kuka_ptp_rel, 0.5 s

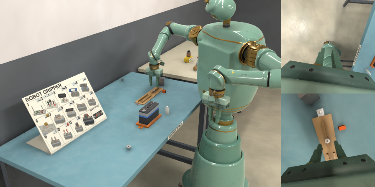R joints 50 93 -77 129 91 -76 28, 276 -410 62, 0 -1 -100, -57 82 0, 39. L joints 99 77 -98 126 121 -104 -74, 364 340 187, 1 0 -100, 41 -91 0, 23. Torso joints 381. Base. Camera 1147 1260 845, -38 -83 -41, -91 42 -2

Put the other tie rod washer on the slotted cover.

R: PTP_REL {A1 -0.56, A2 -0.80, A3 -0.43, A4 -1.10, A5 -1.02, A6 0.93, A7 -0.39}
